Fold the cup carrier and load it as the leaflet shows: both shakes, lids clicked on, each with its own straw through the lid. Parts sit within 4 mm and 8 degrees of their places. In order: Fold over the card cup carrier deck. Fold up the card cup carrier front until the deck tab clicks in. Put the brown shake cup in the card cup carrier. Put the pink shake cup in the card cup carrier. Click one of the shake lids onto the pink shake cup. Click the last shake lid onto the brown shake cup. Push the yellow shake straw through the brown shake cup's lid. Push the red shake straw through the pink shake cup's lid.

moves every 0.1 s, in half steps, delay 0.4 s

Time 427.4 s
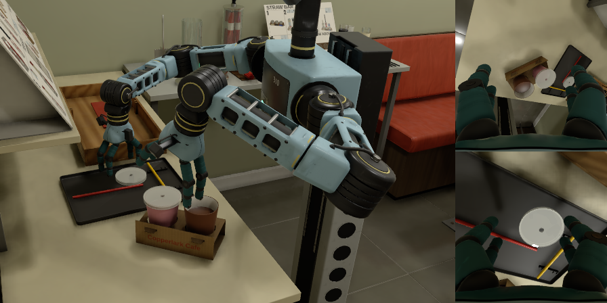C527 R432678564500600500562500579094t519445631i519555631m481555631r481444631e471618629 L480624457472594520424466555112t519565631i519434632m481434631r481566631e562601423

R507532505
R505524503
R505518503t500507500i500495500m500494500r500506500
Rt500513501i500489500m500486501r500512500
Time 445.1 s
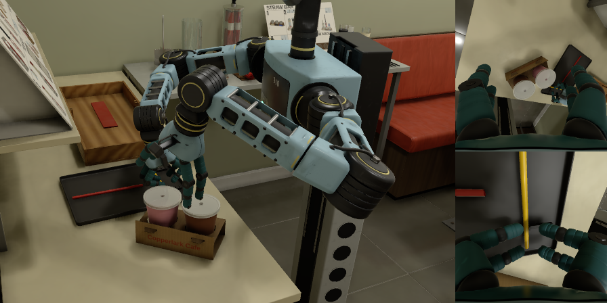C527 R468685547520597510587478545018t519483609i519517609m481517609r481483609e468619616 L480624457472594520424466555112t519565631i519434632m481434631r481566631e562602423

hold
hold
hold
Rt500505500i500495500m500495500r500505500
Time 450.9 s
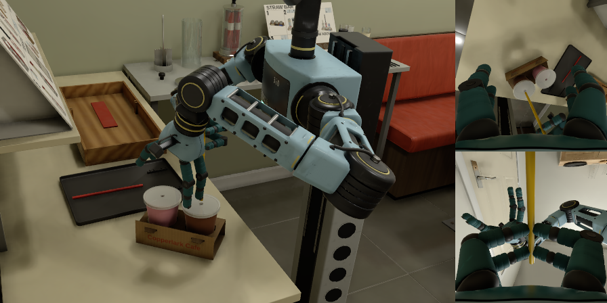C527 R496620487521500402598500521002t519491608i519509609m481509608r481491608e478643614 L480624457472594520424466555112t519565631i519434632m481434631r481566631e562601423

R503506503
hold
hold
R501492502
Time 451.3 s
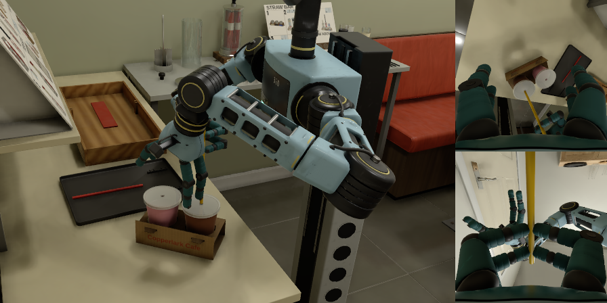C527 R496622487521500402598500521002t519491608i519509609m481509608r481491608e479643614 L480624457472594520424466555112t519565631i519434632m481434631r481566631e562601423

R501482502e493490498
R501478502
R503480503
R503490503
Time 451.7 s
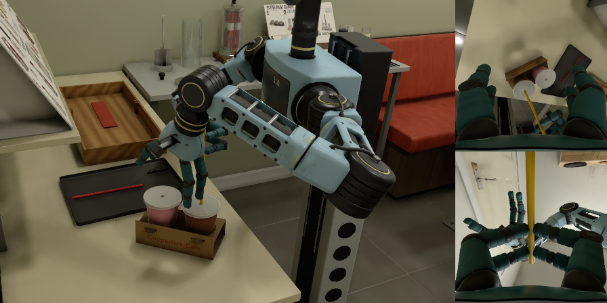C527 R496622487521500402598500521002t519491608i519509609m481509608r481491608e479644614 L480624457472594520424466555112t519565631i519434632m481434631r481566631e562601423

R503498503
hold
hold
hold
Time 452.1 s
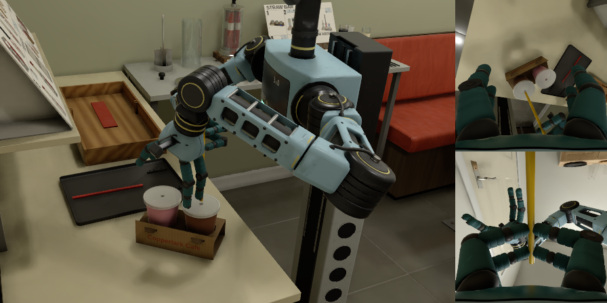C527 R496620487521500402598500521002t519491608i519509609m481509608r481491608e478642614 L480624457472594520424466555112t519565631i519434632m481434631r481566631e562601423

R501504504
R501508504
R501510504
R501510504
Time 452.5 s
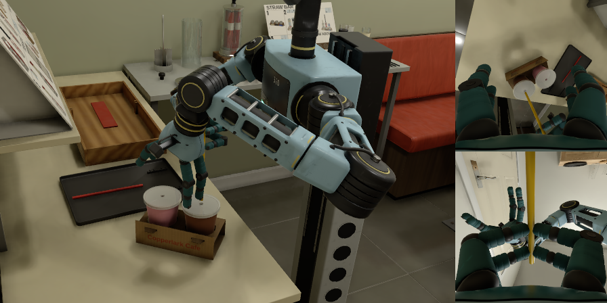C527 R496619487521500402598500521002t519491608i519509609m481509608r481491608e478642614 L480624457472594520424466555112t519565631i519434632m481434631r481566631e562601423

R503510503
R503508503
R503506503
hold
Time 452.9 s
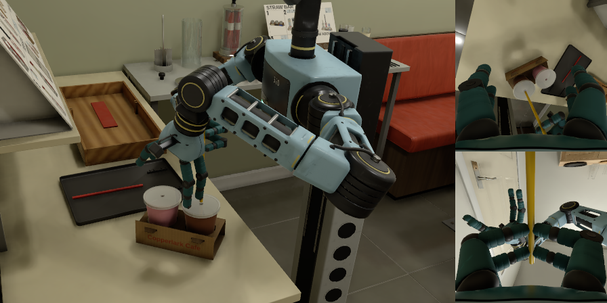C527 R496621487521500402598500521002t519491608i519509609m481509608r481491608e478643614 L480624457472594520424466555112t519565631i519434632m481434631r481566631e562601423

hold
hold
R503522503
R503546503
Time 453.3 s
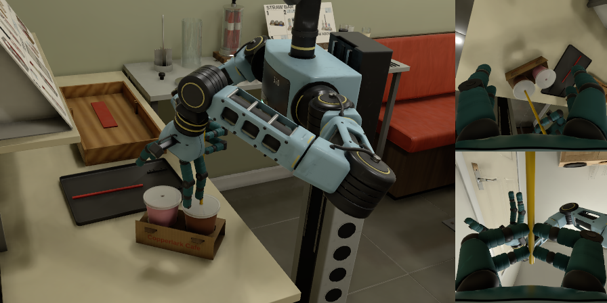C527 R496623488521500402598500521002t519491608i519509609m481509608r481491608e479643615 L480624457472594520424466555112t519565631i519434632m481434631r481566631e562601423

R503572503e496492514
R501584502e497494513
R500586503e513516510
R500580503
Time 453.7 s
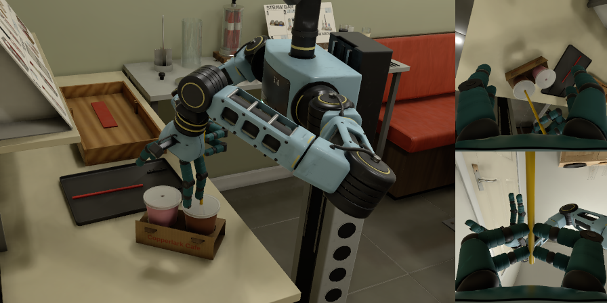C527 R496625488521500402598500521002t519491608i519509609m481509608r481491608e479643615 L480624457472594520424466555112t519565631i519434632m481434631r481566631e562601423

R503566503i500491491r500506496
R503552503
R503538503
R501528504t500503498i500493494m500494495r500505497
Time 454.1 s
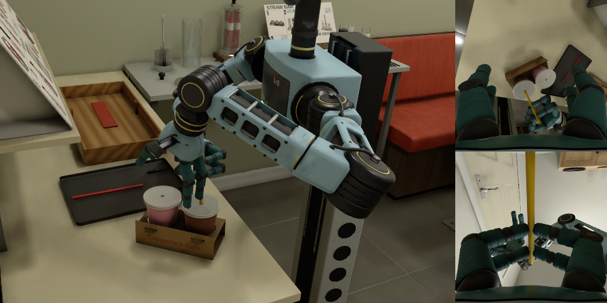C527 R496640488521500402598500521002t519491608i519509609m481509608r481491608e480644618 L480624457472594520424466555112t519565631i519434632m481434631r481566631e562601423

R501516504t500501499i500498498m500498498r500502499
Rt500499500i500501500m500501500r500499500
R501502502t500497500i500503500m500503500r500497500
Rt500495500i500505500m500505500r500495500
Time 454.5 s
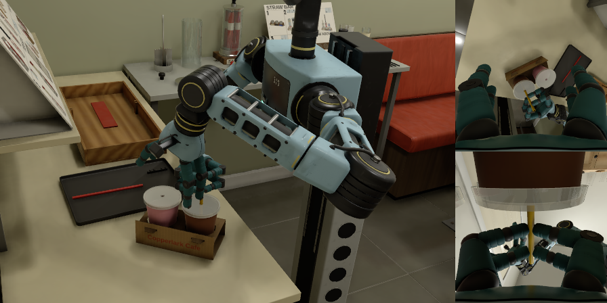C527 R496648488522500402598500522002t519491608i519509608m481509608r481491608e487653618 L480624457472594520424466555112t519565631i519434632m481434631r481566631e562601423

Rt500492500i500508500m500508500r500492500
hold
Rt500497500i500504500m500504500r500496500
hold
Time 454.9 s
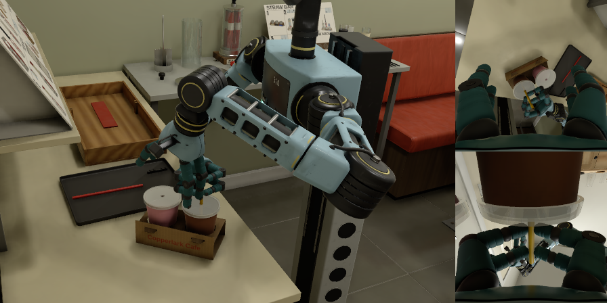C527 R496650488521500402598500521007t519489609i519511608m481511608r481489609e489654618 L480624457472594520424466555112t519565631i519434632m481434631r481566631e562601423

hold
R501496507i500499500m500499500r500501500
R494484531t500501500r500502500
R486474558t500503499i500495498m500495498r500505498
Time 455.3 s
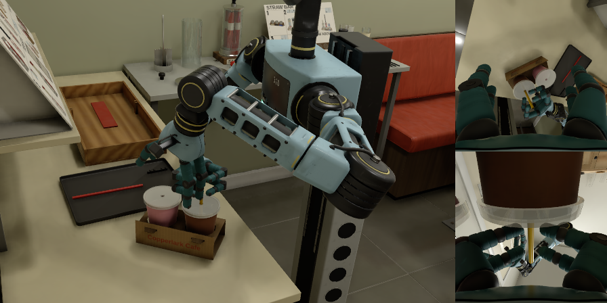C527 R496651488521500402598500521020t519482609i519518609m481518608r481482609e489655618 L480624457472594520424466555112t519565631i519434632m481434631r481566631e562601423

R473474580500496503500t500501500i500499500m500499500r500501500
R464478585502492509500i500500501m500500501r500499501
R463486568507484518500t500499501
R467494548511478525500
R469498534514474530500
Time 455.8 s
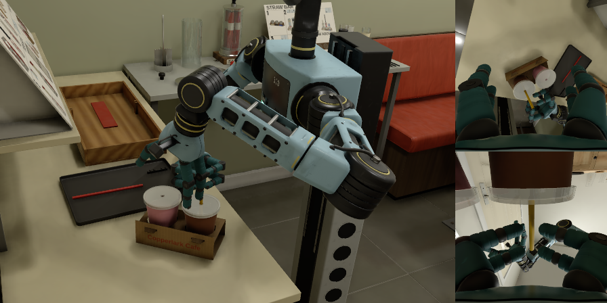C527 R494648494521501402598500521016t519484608i519516608m481516608r481485608e489653622 L480624457472594520424466555112t519565631i519434632m481434631r481566631e562601423

R469500531516472531500
R470502533517470533500
R469502534517470533500
R466504534515470534500
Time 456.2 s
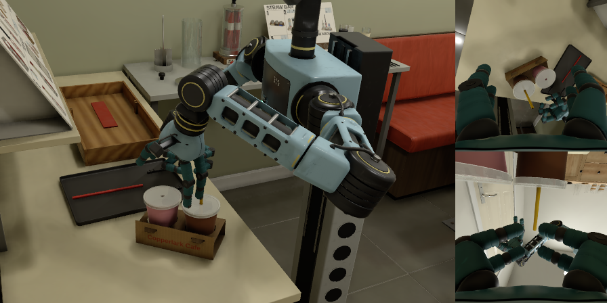C527 R487646505530508405595510531017t519483609i519517609m481517609r481483609e490649631 L480624457472594520424466555112t519565631i519434632m481434631r481566631e562601423

R463506534515472534500
R463508534517472533500
R463508534517472533500
R466510534517470533500
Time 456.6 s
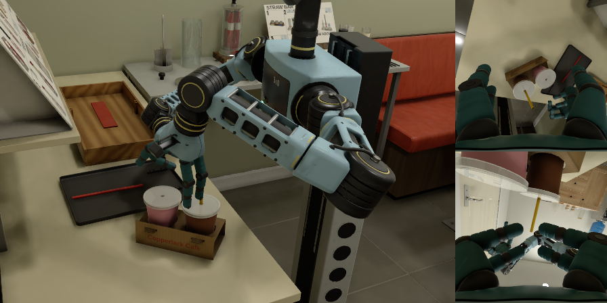C527 R482647511543525413584524549017t519483609i519517609m481517609r481483609e484643631 L480624457472594520424466555112t519565631i519434632m481434631r481566631e562601423

R466512534518470534500
R467514533518472534500
R466516531517472533500
R466520531517472533500
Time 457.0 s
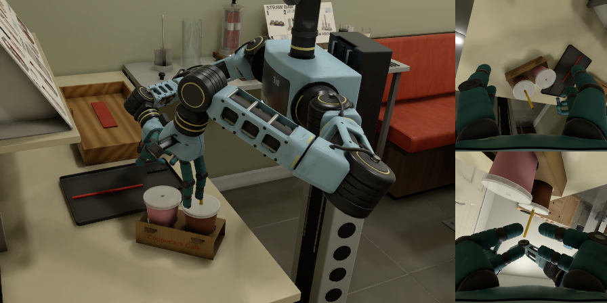C527 R475649517551543425568534565017t519483609i519517609m481517609r481483609e479637628 L480624457472594520424466555112t519565631i519434632m481434631r481566631e562601423

R466522534515472534500
R463528536517472536500
R461532538518472534500
R461536538517472533500
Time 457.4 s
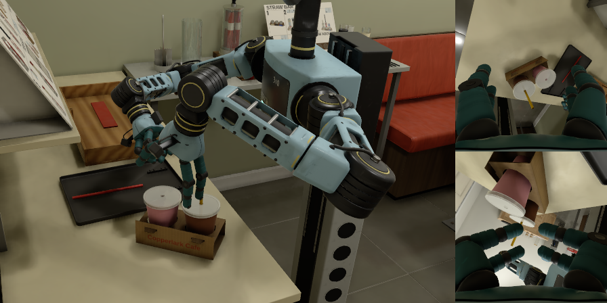C527 R469652523552559438550538578017t519483609i519517609m481517609r481483609e474632625 L480624457472594520424466555112t519565631i519434632m481434631r481566631e562601423

R463540536517472533500
R464542535515472534500
R466544534517472536500
R467544535518470534500
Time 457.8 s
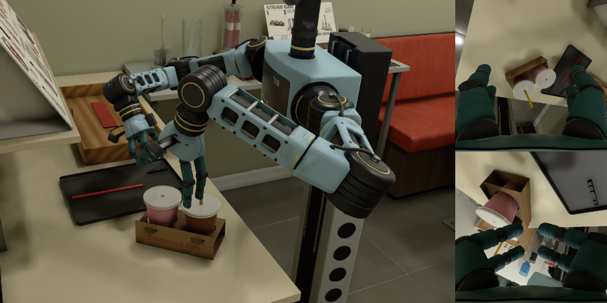C527 R461658530547576456524537590017t519483609i519517609m481517609r481483609e471627622 L480624457472594520424466555112t519565631i519434632m481434631r481566631e562601423

R466544534518470534500
R466546534517472533500
R466546534515472534500
R467546535515472534500
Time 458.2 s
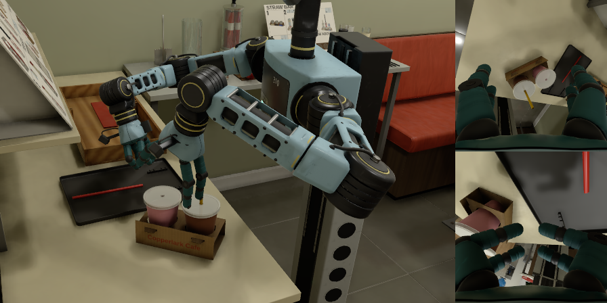C527 R454667536536589472500530595017t519483609i519517609m481517609r481483609e470624620 L480624457472594520424466555112t519565631i519434632m481434631r481566631e562601423

R467546535517472536500
R467544535515472534500
R470542533516474531500
R480528522511482522500
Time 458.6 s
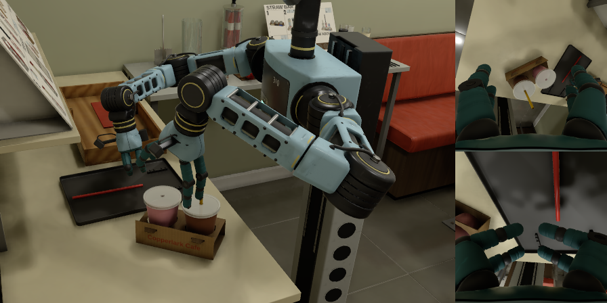C527 R447675542521597487477518596017t519483609i519517609m481517609r481483609e469623619 L480624457472594520424466555112t519565631i519434632m481434631r481566631e562601423

hold
hold
hold
R501514502
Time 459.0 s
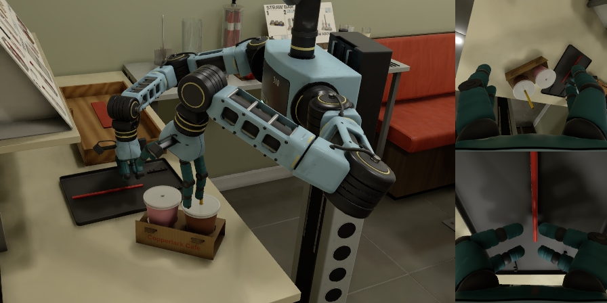C527 R441684549503600499459502591017t519483609i519517609m481517609r481483609e470623620 L480624457472594520424466555112t519565631i519434632m481434631r481566631e562601423

R500530503500502500500
R500538503
R501534502
R501528502
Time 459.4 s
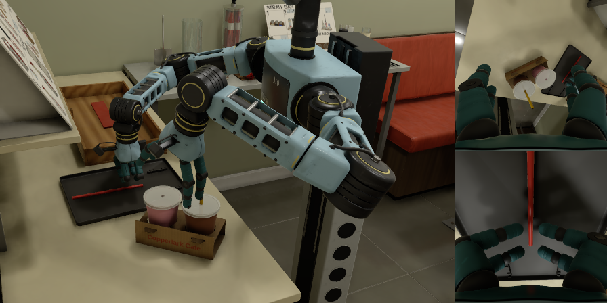C527 R440685549500600500457500590017t519483609i519517609m481517609r481483609e470623620 L480624457472594520424466555112t519565631i519434632m481434631r481566631e562601423

R501522502
hold
hold
hold
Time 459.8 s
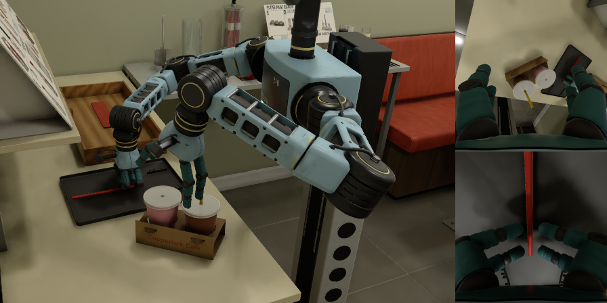C527 R440691549500600500458500591017t519483609i519517609m481517609r481483609e470625619 L480624457472594520424466555112t519565631i519434632m481434631r481566631e562601423

Rt500505500i500495500m500495500r500505500
hold
Rt500505500i500495500m500495500r500505500
Rt500505500i500495500m500495500r500505500
Rt500505500i500495500m500495500r500505500
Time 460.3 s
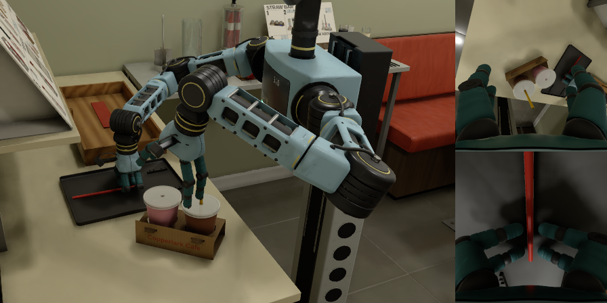C527 R440693549500600500458500591017t519483609i519517609m481517609r481483609e470626619 L480624457472594520424466555112t519565631i519434632m481434631r481566631e562601423

Rt500505500i500495500m500495500
Rt500499500i500501500m500500501
Rt500501499i500497498m500497498r500503498
Rt500502498i500496497m500497497r500503497
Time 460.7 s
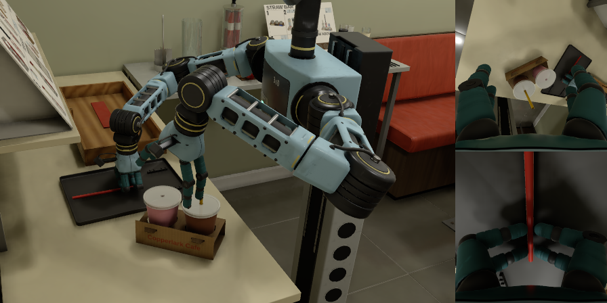C527 R440693549500600500458500591006t519489609i519511609m481511609r481489609e470626619 L480624457472594520424466555112t519565631i519434632m481434631r481566631e562601423

hold
R503494503i500497498
R503478503
R504464502500504500500
R508456501500512500500r500502499
R516462500500522500500
